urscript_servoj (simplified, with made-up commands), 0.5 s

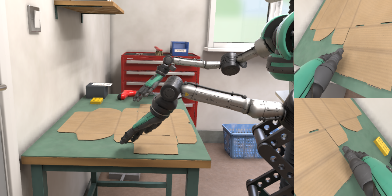R joints 59 30 -40 63 57 -68 -20, 646 -229 809, -11 -9 -99, 82 56 -14, 28, tips 56 104 74, 27 140 101, 4 153 102, -18 145 98, -40 123 86. L joints 17 51 0 91 65 -74 -28, 497 418 805, -12 6 -99, -88 46 14, 28, tips 56 -104 75, 26 -140 101, 5 -153 102, -18 -144 97, -40 -120 88. Torso joints 234. Base. Camera 315 1195 1152, 25 -94 -22, -97 -26 2
right: servoj([1.0277, 0.5239, -0.7059, 1.0993, 0.9973, -1.1851, -0.3479])
right: rq_move(181)
right: set_thumb([0.056, 0.104, 0.074])
right: set_index([0.027, 0.140, 0.101])
right: set_middle([0.004, 0.153, 0.102])
right: set_ring([-0.018, 0.145, 0.098])
right: set_little([-0.040, 0.123, 0.086])
left: servoj([0.3050, 0.8930, -0.0076, 1.5818, 1.1259, -1.2842, -0.4809])
left: rq_move(180)
left: set_thumb([0.056, -0.104, 0.075])
left: set_index([0.026, -0.140, 0.101])
left: set_middle([0.005, -0.153, 0.102])
left: set_ring([-0.018, -0.144, 0.097])
left: set_little([-0.040, -0.120, 0.088])
set_torso([0.234])
set_base([0.000, 0.000, 0.0000])

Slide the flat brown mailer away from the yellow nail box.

right: servoj([0.9823, 0.5300, -0.7060, 1.1085, 0.9920, -1.1471, -0.3531])
right: set_thumb([0.056, 0.104, 0.075])
right: set_index([0.026, 0.143, 0.097])
right: set_middle([0.005, 0.153, 0.102])
left: servoj([0.2670, 0.8736, -0.0128, 1.5776, 1.1091, -1.2405, -0.4916])
left: rq_move(178)
left: set_index([0.027, -0.143, 0.097])
left: set_ring([-0.017, -0.144, 0.097])
left: set_little([-0.040, -0.122, 0.086])
set_base([0.000, 0.000, -0.0001])
